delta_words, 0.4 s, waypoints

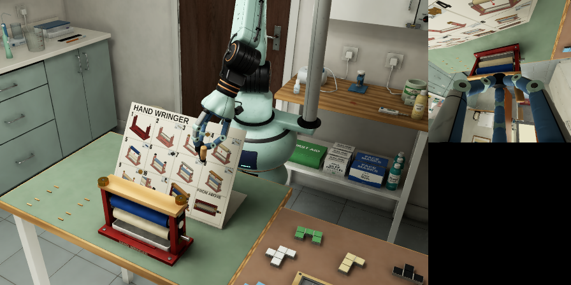R -26 544 953, -42 88 -24, 27 -13 -95, 16, tips 0 -16 145, 14 7 146, -13 8 146. Base. Camera 816, 1 50 87, 100 -1 0

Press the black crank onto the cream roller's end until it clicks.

R right 11 down 56 near 62 tipaway 15 ccw 19 tipleft 14 close 15t500518490i479484485m522484483 B500500500
